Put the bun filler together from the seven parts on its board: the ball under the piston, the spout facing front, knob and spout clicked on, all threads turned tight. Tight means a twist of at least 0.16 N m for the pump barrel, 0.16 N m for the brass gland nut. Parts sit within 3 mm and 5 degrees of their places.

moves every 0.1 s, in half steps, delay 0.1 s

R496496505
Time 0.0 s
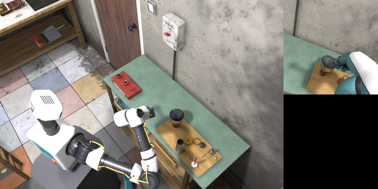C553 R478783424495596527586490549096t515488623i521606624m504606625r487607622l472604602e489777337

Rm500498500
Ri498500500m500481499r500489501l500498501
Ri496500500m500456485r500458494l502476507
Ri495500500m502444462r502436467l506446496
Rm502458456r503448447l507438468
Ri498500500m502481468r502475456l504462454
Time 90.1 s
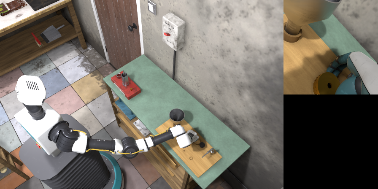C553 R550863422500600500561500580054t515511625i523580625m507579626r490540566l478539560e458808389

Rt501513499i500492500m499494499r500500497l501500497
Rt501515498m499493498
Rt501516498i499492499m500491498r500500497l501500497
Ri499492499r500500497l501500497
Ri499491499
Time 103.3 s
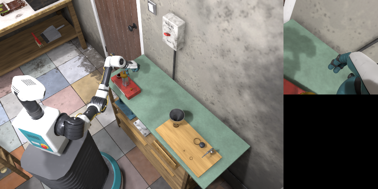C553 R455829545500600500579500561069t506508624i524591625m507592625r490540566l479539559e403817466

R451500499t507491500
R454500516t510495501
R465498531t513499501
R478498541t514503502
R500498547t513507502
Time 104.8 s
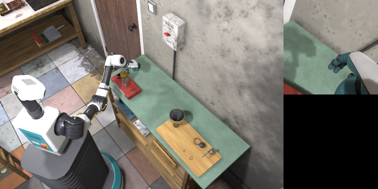C553 R457830547500600500580500561062t513515624i524591625m507592625r490540566l479539559e404816467

R452500482t499483499
R452500501t504487499
R454500516t508493500
R465498531t510498501
R478498541t512502502
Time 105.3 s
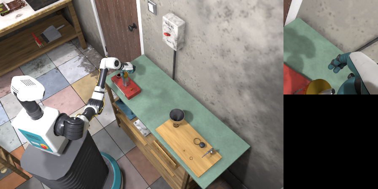C553 R448830545500600500579500561082t505494622i524591625m507592625r490540566l479539559e398818466

R501498544t511506502
R518498541t507510502
R534498529t502512501
R541498513t497513501
R545496494t494512501
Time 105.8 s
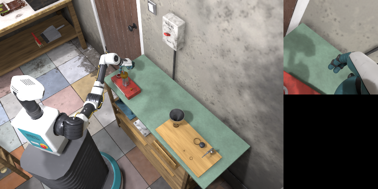C553 R448830555500600499579501561081t524495624i524591625m507592625r490540566l479539559e400810471

R542496477t493508501
R533498462t490502500
R516500453t488496500
R494500452t486491499
R476502456t488486499
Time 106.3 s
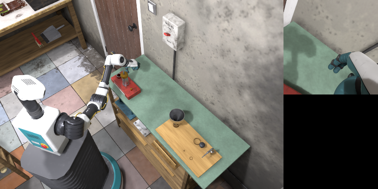C553 R457830550500600500580500560061t520516624i524591625m507592625r490540566l479539559e405812469

R460500468t493483499
R452500482t500483499
R452498501t504488500
R455500515t508493500
R472498515t510498501
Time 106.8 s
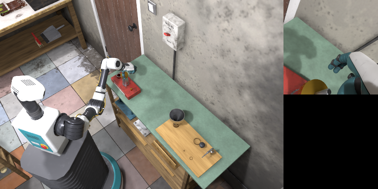C553 R450830544500600500579500561079t504497622i524591625m507592625r490540566l479539559e399819465

Rt512502502
Rt512505502
Rt510508502
Rt507511501
R491496494t502507502i500499500m499499500
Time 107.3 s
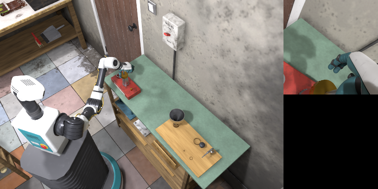C553 R446831546500600499579500561084t515492623i524591625m507592625r490540566l479539559e397818466

R479496485t500511502i500496500m499497500r500500499l500500499
R475496482500496500500t500515502i500494500m500494499r500500497l500500497
R478496483500488500500t500516501i500493500m500493499
R486494488500482500500t500513500i500493500m500493499r500500497
R491494494500480500500t499497499i500502500m500501501r500500503l500499503
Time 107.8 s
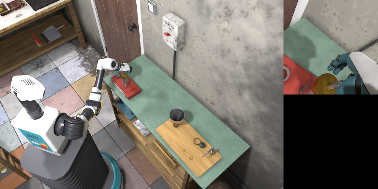C553 R443831543500600500577500564063t516508626i524586625m506586625r490540564l479540557e394821464

R496496498500486500500t499494499r500500502l500499502
R499498498500492500500l500500502
Rt500498499r500501501l500500501
hold
Rr500500501
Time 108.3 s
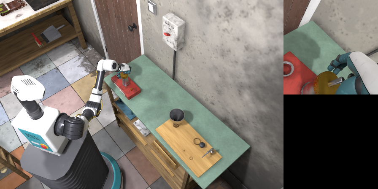C553 R442831543500600500570500572066t515506624i524587625m506587626r490540566l478539559e395822463

Rt500506500i500495500m500495500
R497496499500502500500
Rt500506501i500495500m500495500
R497496499500504500500t500505500i500495500m500495500
R497496499500506500500t500504500i500495500m500494500
R496496498500522500500t500499500i500499500m500500499
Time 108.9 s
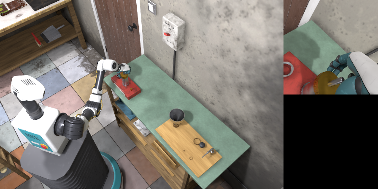C553 R442831543500600500571500571055t515512625i524582625m506582626r490540566l478539560e395822464

R496496498500538500500t500507500i500497500m500496499r500500499l501500499
R496498498499550498500t501516498i499493499m500493498r500500497l501500497
R497496499499552498500t502522497i499489499m500489498
R497496499502552499500r500500497l501500497
R499496498502552499500t505522496i498487498m499487497r500500497l501500497
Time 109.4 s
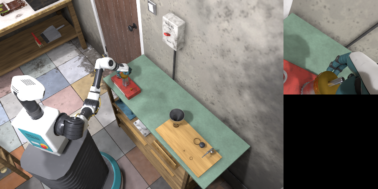C553 R442831543500600499589500545051t513515624i524581625m507581625r490540564l479539557e392818466

R499496498500552500500
R499496498499550498500t507522496r500500497l500500498
R498496497499538498500t508522496r500500497l500500498
R498496497500526500500
R498496497500520500500
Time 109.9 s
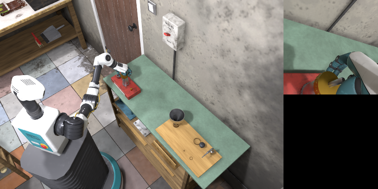C553 R442831543500600499600500506050t511514624i524579625m506579625r491540560l479539554e392812471

R496496498500494500500t511523497i498489499r499501498l500501499
hold
hold
Rt508523496m500490498r500501499l500501499
hold
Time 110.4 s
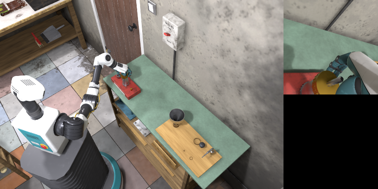C553 R442831542500600499600500506050t513514625i524580625m505578625r490540557l479540552e392812471

Rt504513498i499493499m500494499
Rt501501500i500499500m500499500r500499500l500499501
Rt500498500i500502500m500502500
Rt501496500i500504500m500504500
Rt501491500i500509500m501509500r500500502l501500502
R497496499t502491500i500509500m501510500r500499503
Rt501495500i499504500m501506500r500501505l500501504
Rt501499500r500500504l500500503
